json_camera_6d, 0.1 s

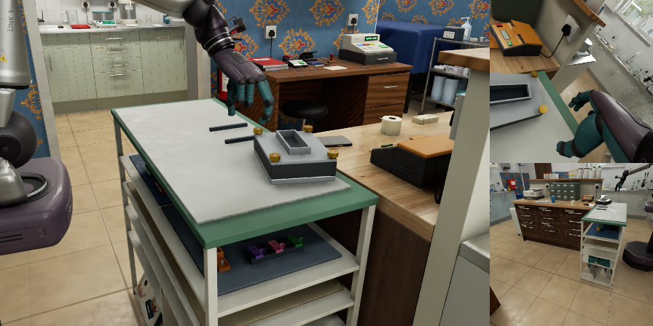R 6 -105 883, 0 92 40, 80 24 -55, 70, tips 15 4 124, 24 89 125, 7 89 125, -10 40 66, -21 39 59. Base. Camera 1294, 2 -92 -40
{"arm": {"position": [0.006, -0.105, 0.883], "rotation": [0.598, -0.320, 0.734, 0.801, 0.242, -0.547], "gripper": 0.070, "thumb": [0.015, 0.004, 0.124], "index": [0.024, 0.089, 0.125], "middle": [0.007, 0.089, 0.125], "ring": [-0.010, 0.040, 0.066], "little": [-0.021, 0.039, 0.059]}, "base": [0.000, 0.000, 0.000]}

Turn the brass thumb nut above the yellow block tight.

{"arm": {"position": [0.002, -0.107, 0.880], "rotation": [0.571, -0.321, 0.755, 0.821, 0.231, -0.523], "gripper": 0.070, "thumb": [0.015, 0.004, 0.124], "index": [0.024, 0.089, 0.125], "middle": [0.007, 0.089, 0.125], "ring": [-0.010, 0.040, 0.065], "little": [-0.021, 0.039, 0.059]}, "base": [0.000, 0.000, 0.000]}
